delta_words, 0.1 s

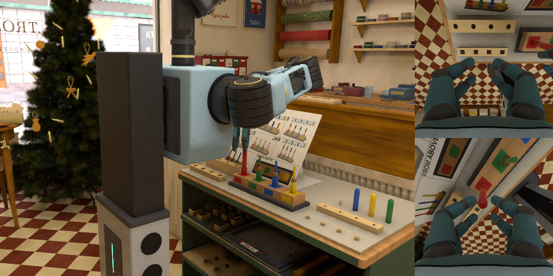R 124 324 1266, 0 100 0, -24 0 -97, 24, tips 19 -20 131, 19 20 131, -19 20 131, -19 -20 131. L 19 287 1378, 0 100 -1, 61 -1 -79, 30, tips 18 23 131, 19 -23 131, -19 -23 131, -19 23 131. Base. Camera 481, 0 23 97, 100 -1 0

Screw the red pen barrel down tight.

R near 11 ccw 35 open 1t500500500i500500500m500499500r500500500 L close 1t500501500i500500500m500500500r500500500
